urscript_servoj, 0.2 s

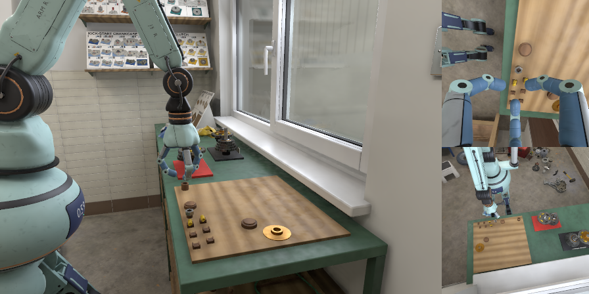R joints 5 18 131 3 23 15, 342 -28 130, 0 1 -100, 92 -39 0, 36, tips 0 -26 133, 22 13 133, -23 13 132. Torso joints 280. Base. Camera 257 -753 403, 25 93 -26, 97 -26 -2
servoj([0.0848, 0.3224, 2.2904, 0.0568, 0.3965, 0.2672])
rq_move(191)
set_thumb([0.000, -0.026, 0.133])
set_index([0.022, 0.013, 0.133])
set_middle([-0.023, 0.013, 0.132])
set_torso([0.280])
set_base([0.000, 0.000, 0.0000])

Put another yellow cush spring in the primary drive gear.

servoj([0.1875, 0.4307, 2.2957, 0.0960, 0.2785, 0.0558])
rq_move(190)
set_index([0.022, 0.012, 0.133])
